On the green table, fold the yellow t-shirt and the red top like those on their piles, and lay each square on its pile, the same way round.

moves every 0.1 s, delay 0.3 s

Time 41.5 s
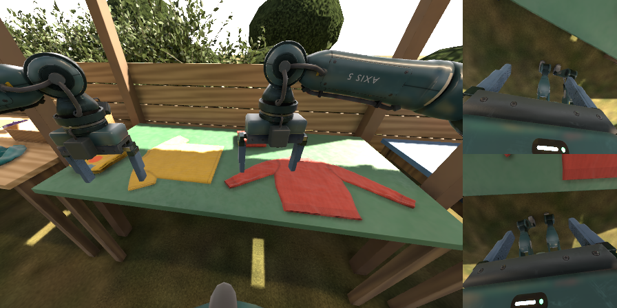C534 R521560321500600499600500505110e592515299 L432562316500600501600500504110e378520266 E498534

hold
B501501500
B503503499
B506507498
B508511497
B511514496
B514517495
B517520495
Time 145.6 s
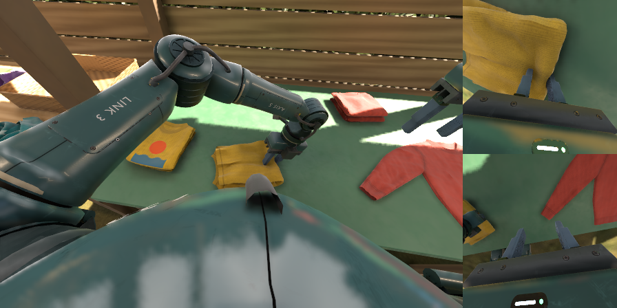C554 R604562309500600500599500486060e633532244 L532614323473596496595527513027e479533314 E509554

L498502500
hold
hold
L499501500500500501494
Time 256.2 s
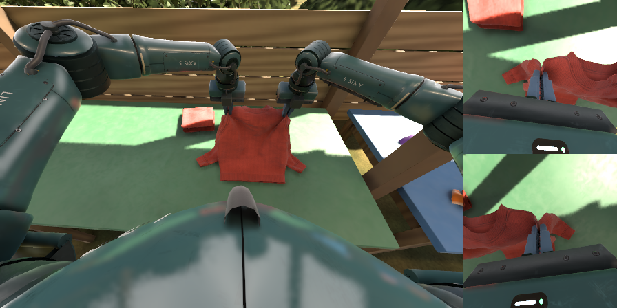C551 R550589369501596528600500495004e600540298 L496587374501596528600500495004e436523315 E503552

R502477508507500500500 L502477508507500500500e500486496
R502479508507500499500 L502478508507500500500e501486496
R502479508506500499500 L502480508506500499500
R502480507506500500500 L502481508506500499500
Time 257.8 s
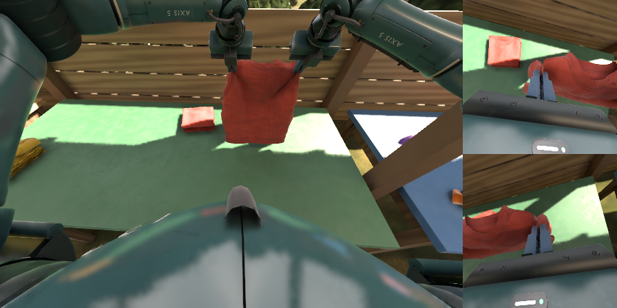C551 R553556383503581559600500495004e601529297 L499555387503580560600500495004e437508311 E503552

hold
hold
hold
hold
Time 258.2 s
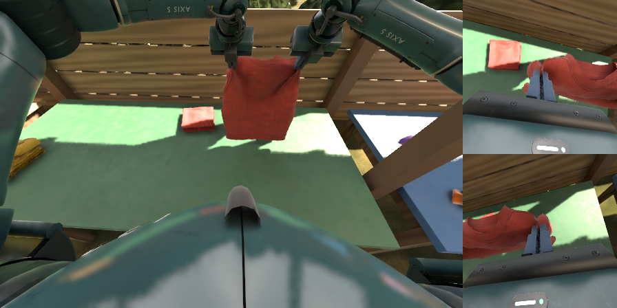C551 R553555383503580560600500495004e601529297 L499554388503580560600500495004e438508311 E503552

hold
hold
hold
hold
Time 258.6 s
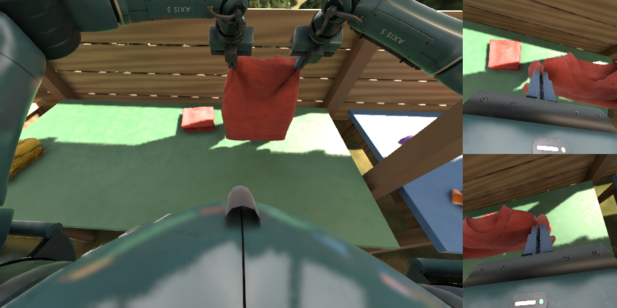C551 R553555383503580560600500495004e601529297 L499554388503580560600500495004e438508311 E503552

hold
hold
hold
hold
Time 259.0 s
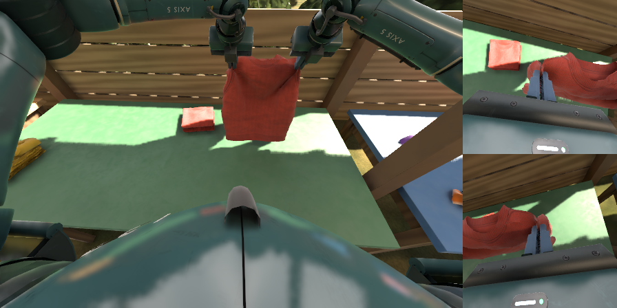C551 R553555383503580560600500495004e601529297 L499554388503580560600500495004e437508311 E503552

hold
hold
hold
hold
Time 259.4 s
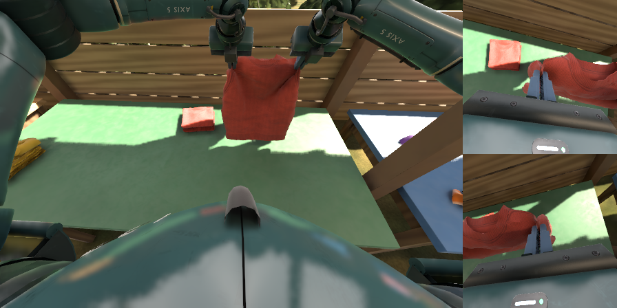C551 R553555383503580560600500495004e601529297 L499554388503580560600500495004e437508311 E503552

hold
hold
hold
R502504506 L500504506
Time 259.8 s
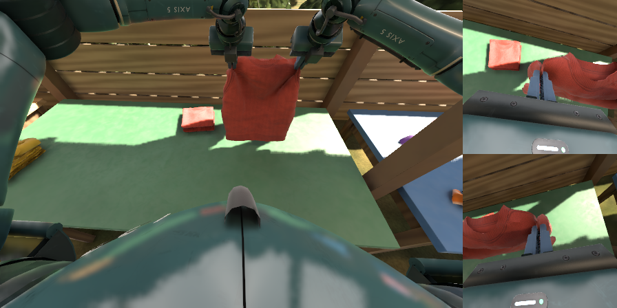C551 R553555383503580560600500495004e601529297 L499554388503580560600500495004e437508311 E503552

R503509511 L500508511
R502511511 L500511512
R502509508 L499509509
R501508504 L499508504
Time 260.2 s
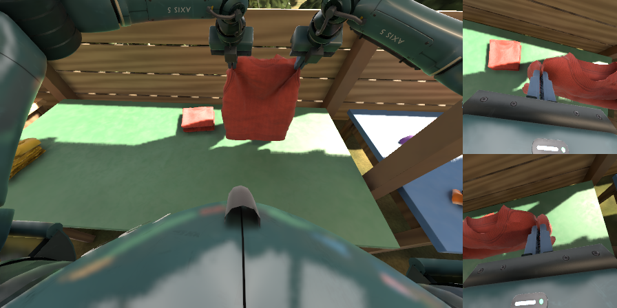C551 R553556385503580560600500495004e600530298 L499555389503580560600500495004e439510312 E503552

R501509500 L499507500
R500508495500501499500 L499508496
R500507491 L499508491499500500500
R499507487499500500500 L499507486498500500500
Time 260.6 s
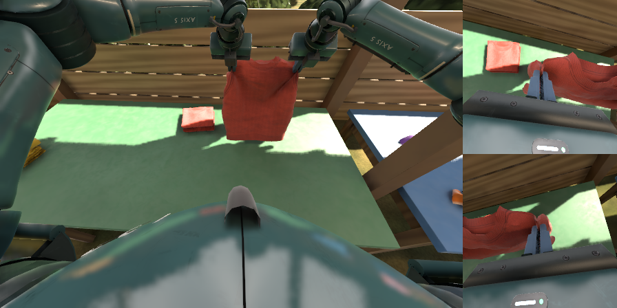C551 R554560388503580560600500495004e600532298 L499559392503580560600500495004e440512312 E503552

R500507484498500500500 L499506484
R500507483498500500500 L499507483498499500500
R499507483498500500500 L499507483
R499507483 L499506483499500500500
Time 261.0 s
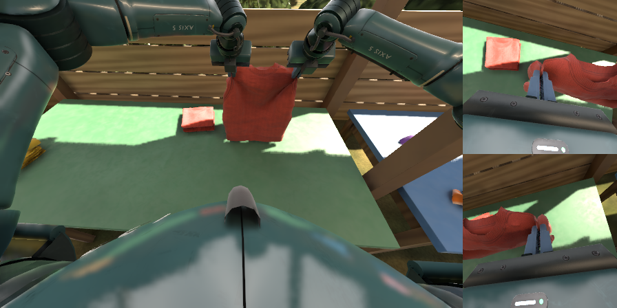C551 R554564383503580559600500495004e603533296 L499562388503581559600500495004e436512312 E503552

R499506483499500500500 L498505483499500500500
R499505482498500500500 L498506482498500500500
R499505481 L499506481
R499506481 L499506481498500500500
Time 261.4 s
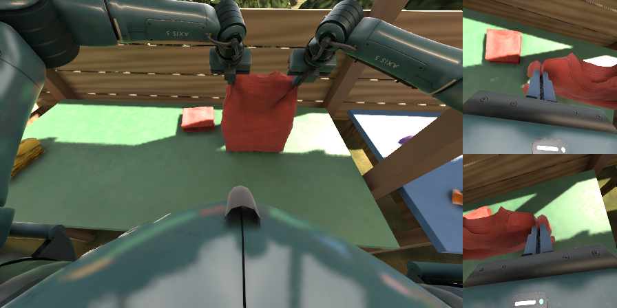C551 R553567376503582558600500495004e607534293 L498565380503582558600500495004e433511311 E503552

R499507480498500500500 L499506480
R500508480 L498507480498500500500e495496498
R499509481498500500500 L498508481e496495498
R499510481 L499510481498500501500
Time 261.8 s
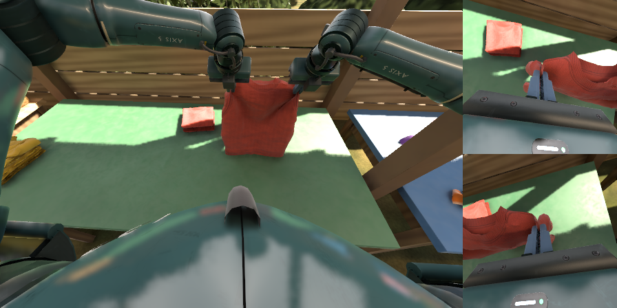C551 R553569367503583556600500495004e610535290 L498568372503583556600500495004e430510310 E503552

R499512481498500500500 L499512481498500501500
R500514481 L499514481498500500500
R499515481498500500500 L499516481498500500500
R499516482498501500500 L498517481498500500500
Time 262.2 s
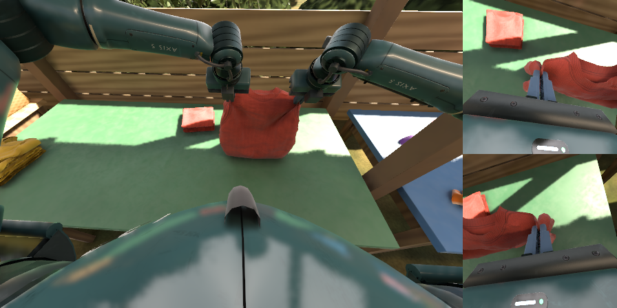C551 R553574359503584554600500495004e613537287 L498572364502584554600500495004e428509310 E503552

R499518482498500500500 L498517481498500500500
R499519481498500500500 L499518481498500500500
R499519481498500500500 L499519481498500500500
R499519481498500500500 L499519481498500500500
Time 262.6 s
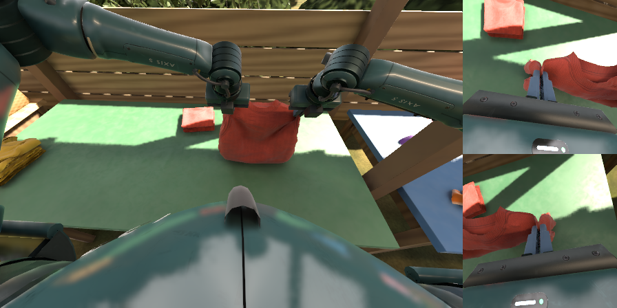C551 R552582349503586551600500495004e616540284 L497580354503586551600500495004e426511310 E503552

R499519482498500500500 L499519481498500500500
R499519482498500500500 L499519481498500501500
R499519482498500500500 L499519481498500501500
R500519481498500500500 L499519481498500500500
